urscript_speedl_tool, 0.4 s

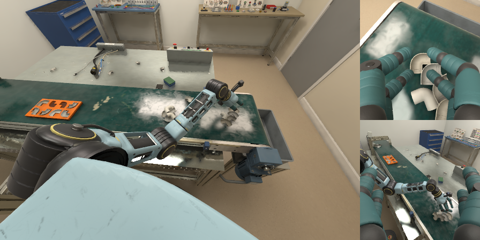R 341 27 92, -76 16 63, 63 -9 77, 112, tips 19 -66 131, 19 66 131, -19 66 131, -19 -66 131. L 294 476 446, 67 68 30, 40 0 -91, 19, tips 19 17 131, 19 -18 131, -19 -17 131, -19 18 131. Base. Head 30 55. Camera 560, 0 82 57, 100 0 0

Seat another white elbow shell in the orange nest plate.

speedl(in_tool([0.001, -0.001, 0.001, 0.00, 0.00, 0.00]), a=5) # right
rq_move(0) # right
set_thumb([0.000, 0.000, 0.000]) # right
set_index([0.000, 0.000, 0.000]) # right
set_middle([0.000, 0.000, 0.000]) # right
set_ring([0.000, 0.000, 0.000]) # right
speedl(in_tool([-0.063, 0.005, 0.064, -0.01, 0.00, 0.01]), a=5) # left
rq_move(247) # left
set_thumb([0.000, -0.019, -0.005]) # left
set_index([0.000, 0.024, -0.008]) # left
set_middle([0.000, 0.027, -0.008]) # left
set_ring([0.000, -0.024, -0.008]) # left
set_base([0.000, 0.000, 0.000])
set_head([0.00, 0.00])
